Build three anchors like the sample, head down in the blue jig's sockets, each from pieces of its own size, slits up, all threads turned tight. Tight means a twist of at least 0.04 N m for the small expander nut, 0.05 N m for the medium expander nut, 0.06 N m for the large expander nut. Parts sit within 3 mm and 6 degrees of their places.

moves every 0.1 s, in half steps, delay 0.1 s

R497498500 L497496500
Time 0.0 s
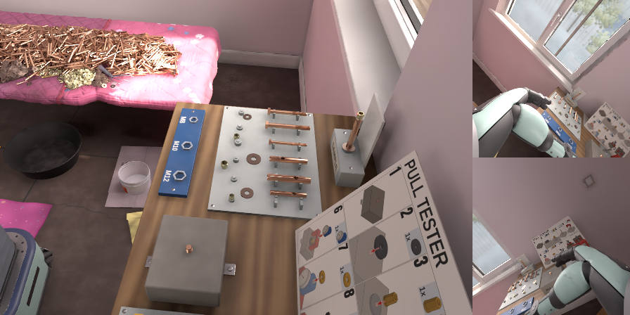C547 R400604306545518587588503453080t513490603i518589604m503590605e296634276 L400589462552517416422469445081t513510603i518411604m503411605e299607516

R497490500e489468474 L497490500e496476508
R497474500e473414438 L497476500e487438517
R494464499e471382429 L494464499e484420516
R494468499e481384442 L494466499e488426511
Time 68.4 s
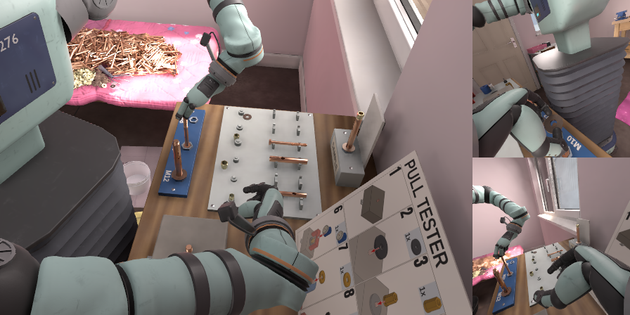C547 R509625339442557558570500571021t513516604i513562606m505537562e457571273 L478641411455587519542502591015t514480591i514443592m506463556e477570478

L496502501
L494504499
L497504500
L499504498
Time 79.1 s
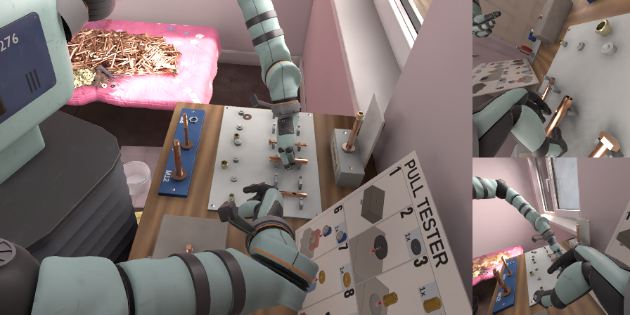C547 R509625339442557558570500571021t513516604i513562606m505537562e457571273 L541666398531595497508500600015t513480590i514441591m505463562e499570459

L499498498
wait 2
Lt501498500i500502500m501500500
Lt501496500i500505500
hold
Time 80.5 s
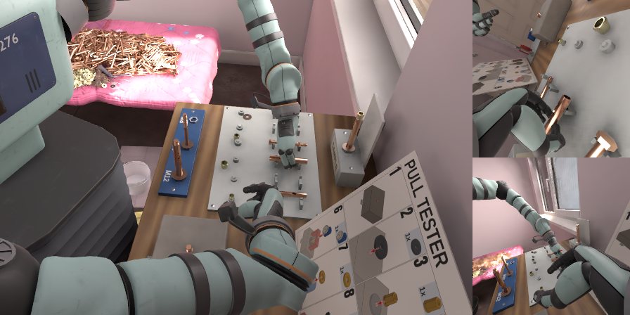C547 R509625339442557558570500571021t513516604i513562606m505537562e457571273 L542666398531595497508500600005t514475591i515451592m506463562e499570459

L497494500
L497488500t501495498i501504498m500500497
L497478500m500500497
L497470500
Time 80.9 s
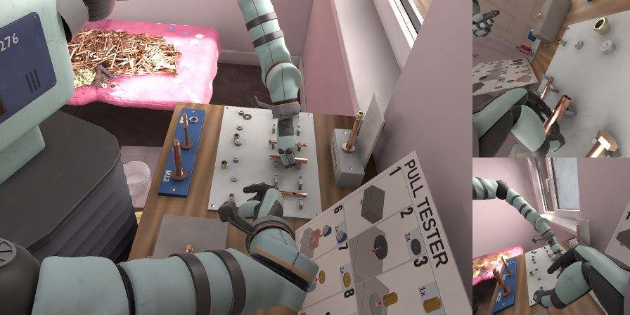C547 R509625339441557558570500571021t513516604i513562606m505537562e457571273 L542665398531595497508500600004t515474590i515452591m506463559e499568459

L497472500m500500497
L496478498
hold
Lt500496499m500500498
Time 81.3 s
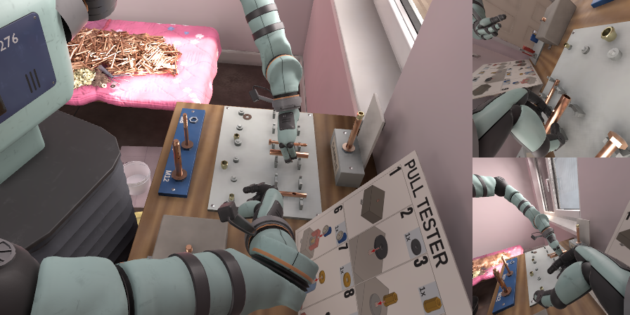C547 R509625339442557558570500571021t513516604i513562606m505537562e457571273 L541660398531595497508500600004t515473590i516452591m506463556e498565460

hold
hold
L487488502499498508500m500499498
L474482504498498518500
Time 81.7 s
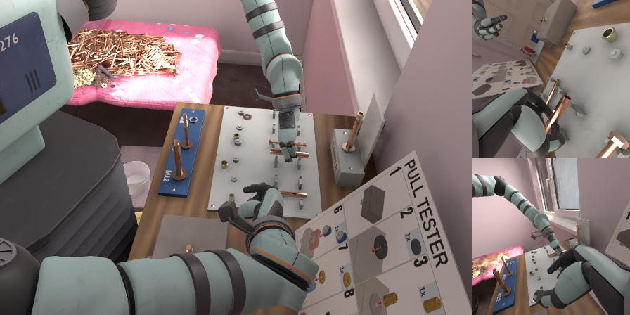C547 R509625339441557558570500571021t513516604i513562606m505537562e457571273 L541660398530595497508501600004t515473590i516452591m506463554e498564460

L459472508499496530500
L444464511500494542500
L433460513499494550500
L429460514498494553500
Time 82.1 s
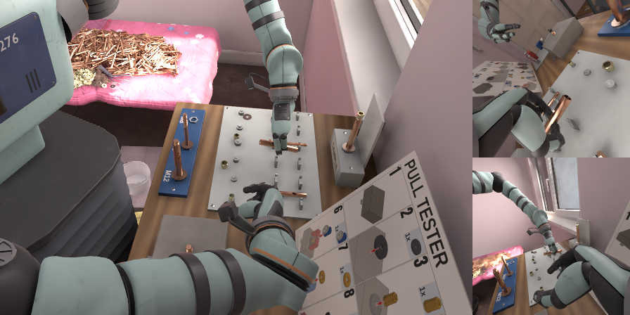C547 R509625339441557558570500571021t513516604i513562606m505537562e457571273 L531654400505600497504503600004t515473590i516452591m506462552e496558461

L429460514498492553500
L429460514498492556500
L429460514498494556500
L429462514497494554500
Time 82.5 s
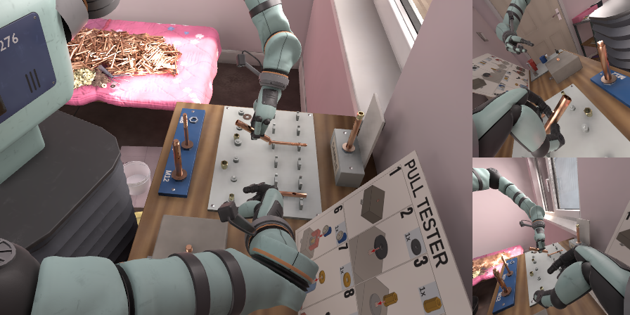C547 R509625339441557558570500571021t513516604i513562606m505537562e457571273 L514646403466594494496505600004t515473590i516452591m506462552e493555464

L427462515497492554500
L427462515498492556500
L426464516498494556500
L424464515500494554500
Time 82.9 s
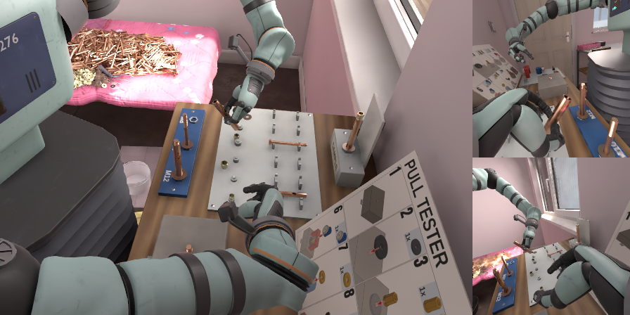C547 R509625339441557558570500571021t513516604i513562606m505537562e457571273 L498638407432573490489504599004t514473590i516452591m506462552e490554467

L426464514498494553500
L431468513497494551500
L442478512499494543500
L457488509498496531500
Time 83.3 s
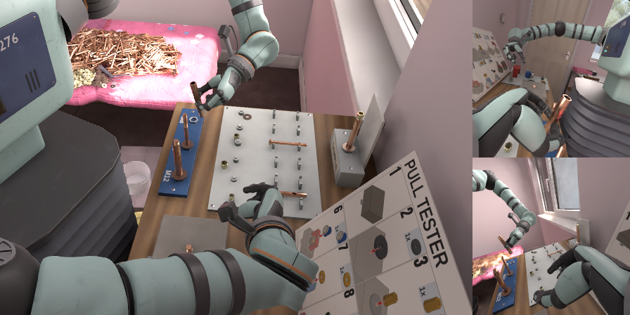C547 R509625339442557558570500571021t513516604i513562606m505537562e457571273 L482630410411542485483500599004t514473590i516452591m506462552e487556469

L474496504498498518500e499514506
L488502501
L494502499501500502500
hold
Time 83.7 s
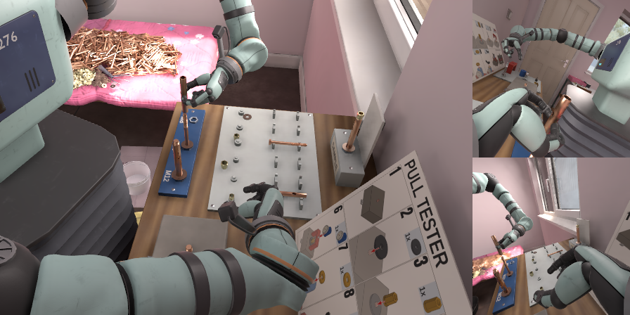C547 R509625339441557558570500571021t513516604i513562606m505537562e457571273 L477630411406531484482498598004t514473590i516452591m506462552e487558469

L497496500
hold
hold
L497498500502500499500
L497500500504500499500
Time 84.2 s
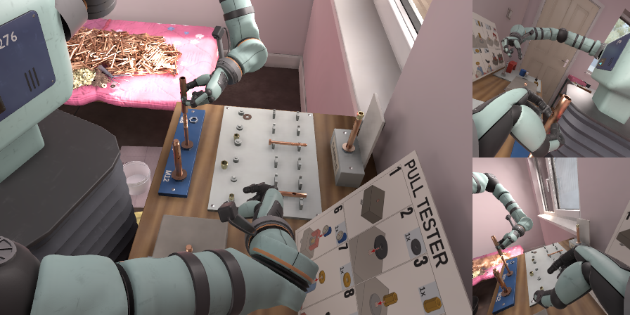C547 R509625339441557558570500571021t513516604i513562606m505537562e457571273 L477630411406531484482497598004t514473590i516452591m506462552e487558470

L497500500504500499500t501496498i500504499
L497500500504500499500
hold
L497498500
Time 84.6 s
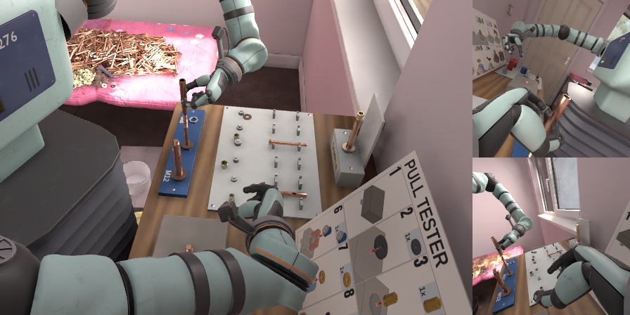C547 R509625339442557558570500571021t513516604i513562606m505537562e457571273 L477631411407532485482495598004t515473590i515451592m506462552e487557470

hold
hold
L496496498496500501500
L496494498493500500500
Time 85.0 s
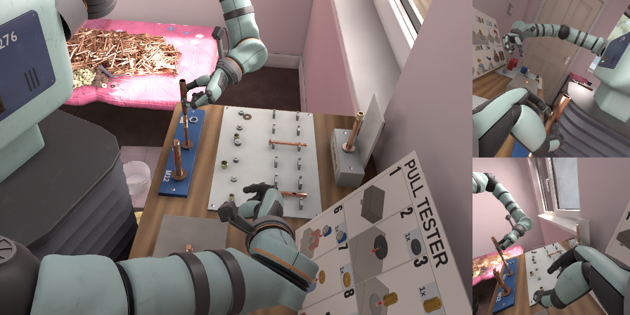C547 R509625339442557558570500571021t513516604i513562606m505537562e457571273 L477631411406532484482496598004t515473590i515451592m506462552e487558469

L497496500493500500500
L497498500493500500500
hold
L497498500
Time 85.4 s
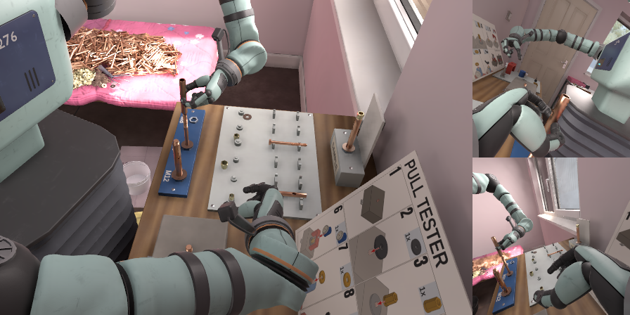C547 R509625339442557558570500571021t513516604i513562606m505537562e457571273 L477631411406531483482501598004t515473590i515451592m506462552e488559469

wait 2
L497498500
L497500500499500498500
L496502498
L496504498
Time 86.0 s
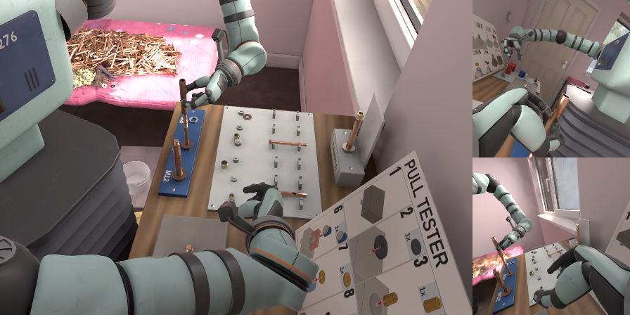C547 R509625339442557558570500571021t513516604i513562606m505537562e457571273 L477631411406531483482501598004t515473590i515451592m506462552e488559469

L497504500
L499502498
L499500498
hold
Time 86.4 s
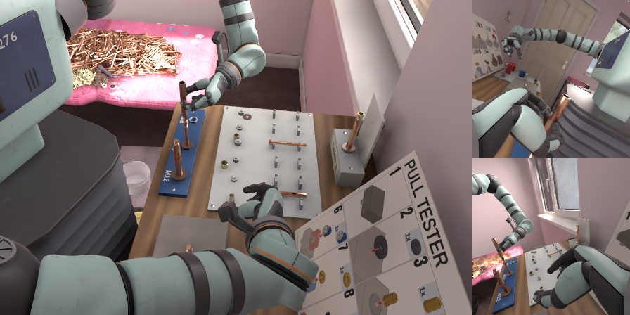C547 R509625339442557558570500571021t513516604i513562606m505537562e457571273 L477633411406531483482501598004t515473590i515451592m506462552e489560468

hold
L497502500
L497510500
L497524500
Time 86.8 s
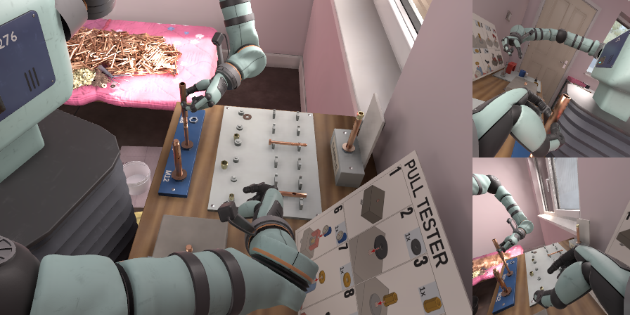C547 R509625339442557558570500571021t513516604i513562606m505537562e457571273 L477634411406531483482501598004t515473590i515451592m506462552e490561468

L496540498
L497552500
L497558500
L497558500
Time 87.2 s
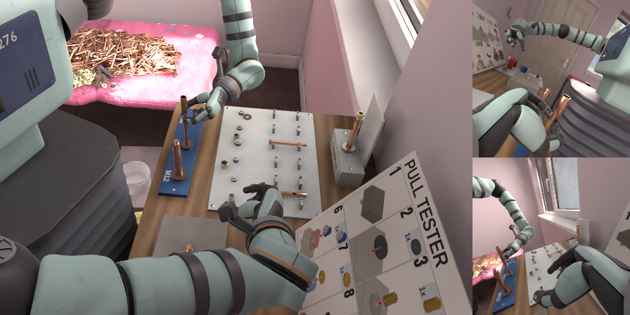C547 R509625339442557558570500571021t513516604i513562606m505537562e457571273 L477646411406530483482501598004t515473590i515451592m506462552e494569464

L497552500500500497500
L496538498
L496524498
L497512500t501497499i501505497
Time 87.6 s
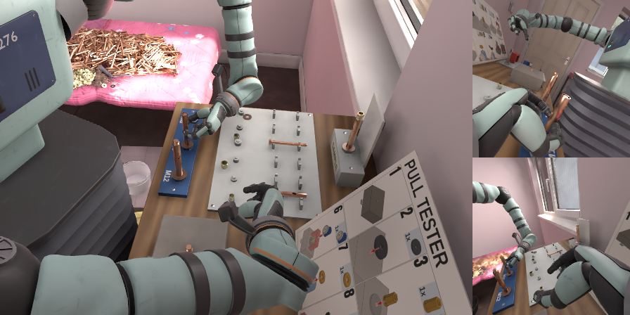C547 R509625339442557558570500571021t513516604i513562606m505537562e457571273 L477655411407531483482502598004t515473590i515451592m506462552e497577461

hold
L497498500
hold
hold
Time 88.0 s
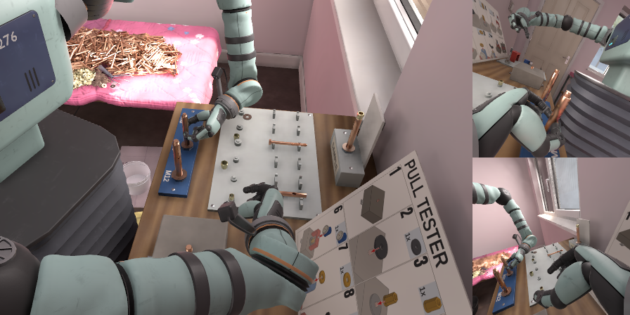C547 R509625339442557558570500571021t513516604i513562606m505537562e457571273 L477656411407531483482501598004t515474590i515452591m506462552e497578461

L499496498500504500500t500498499i500502499
L499496498500506500500t500499500i500501500e511500487
L497498500500506500500t500501500i500499500
L497498500500506500500t500502500i500498500
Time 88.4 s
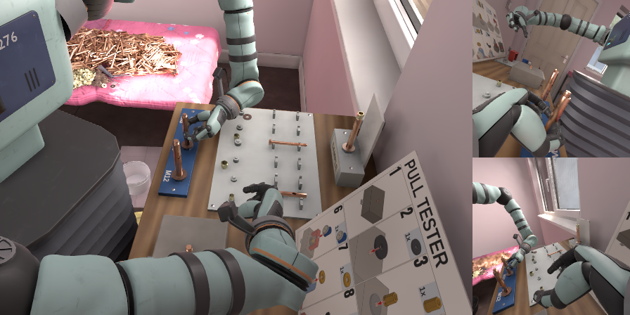C547 R509625339441557558570500571021t513516604i513562606m505537562e457571273 L477656411406531486485501599005t515474590i515451592m506462552e498578459

L497496500500508500500t500503500i500498499
L497496500500508500500t500503500i500497500
L497496500500508500500t499508501i499490500m500501504
L499496498500508500500t498508500i498489500m500502506
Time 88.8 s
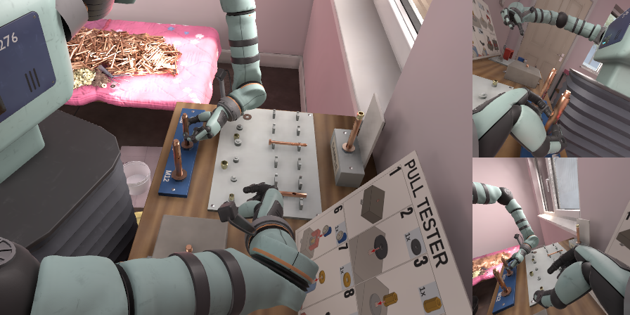C547 R509625339442557558570500571021t513516604i513562606m505537562e457571273 L477656411405531491491502600012t515479590i515446592m506463553e499578457

L506494498t499505501m500501507
L514492500500502497500t499502500m500500505
L536486502501502494500m499499504
L557480504500502490500
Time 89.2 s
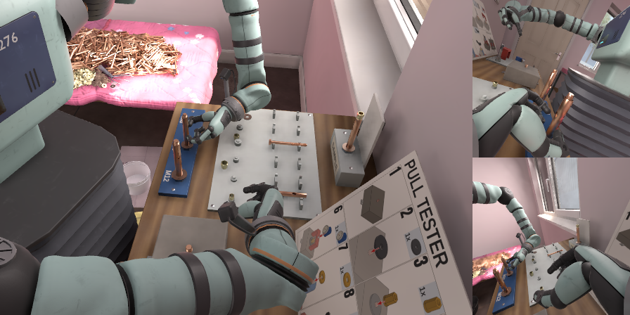C547 R509625339442557558570500571021t513516604i513562606m505537562e457571273 L481655411406533494494501600021t514484591i514438591m505463561e500577456

L580482502500502476500
L596488500501504460500m500500501
L604498501501508450500
L609504501499508444500
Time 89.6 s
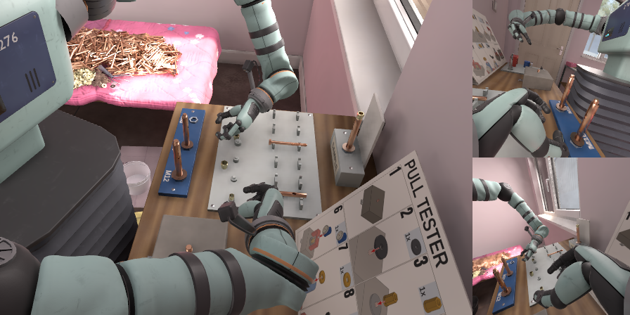C547 R509625339442557558570500571021t513516604i513562606m505537562e457571273 L503654412418557497498502600021t513484590i514438591m505463562e502572454

L612506501500508441500
L610508502501508440500
L604508501501508443500
L594508501500508448500
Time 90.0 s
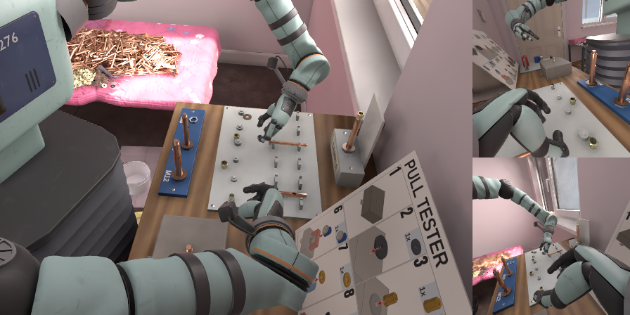C547 R509625339442557558570500571021t513516604i513562606m505537562e457571273 L528657413449586501505502600021t513484590i514438591m505463562e504571451

L572506500500506458500e512502482
L544502500502504472500
L520500500501502484500
L504498499
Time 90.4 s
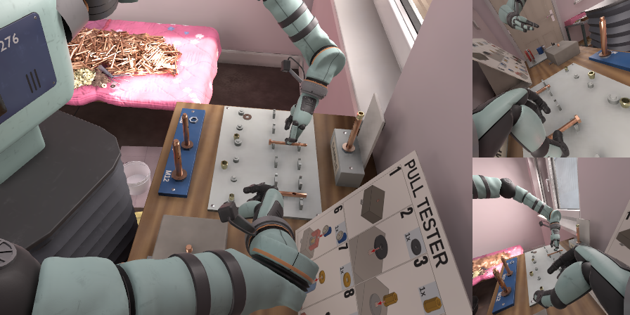C547 R509625339442557558570500571021t513516604i513562606m505537562e457571273 L541659413469595503509500600021t513484590i514438591m505463562e505571449

hold
hold
L496502498t501495500i501505500
L496510498
L497518500i501505500
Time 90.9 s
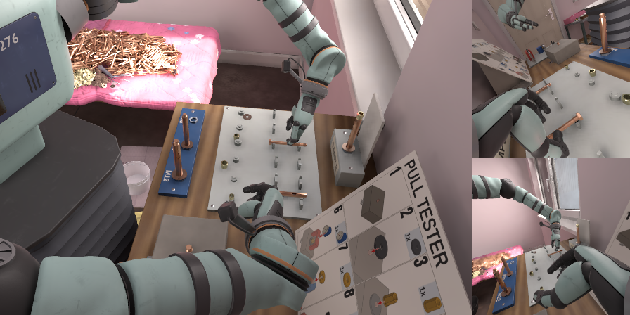C547 R509625339442557558570500571021t513516604i513562606m505537562e457571273 L541660413469595503509500600018t514482591i514440591m505463562e505572449

L497526500i500503500
L496526498500498500500t500498500
L497520500t500498500
L497512500t500500499i500503499
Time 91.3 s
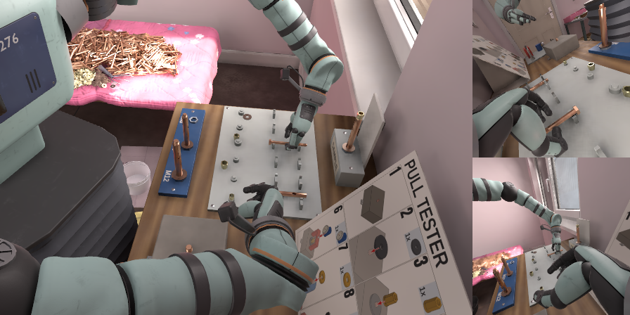C547 R509625339442557558570500571021t513516604i513562606m505537562e457571273 L540666413469595502508500600012t514478591i514444592m505463562e506576447

L497504500t500499500i500501500
Lt500499500i500502500
Li500499500
Li500499500
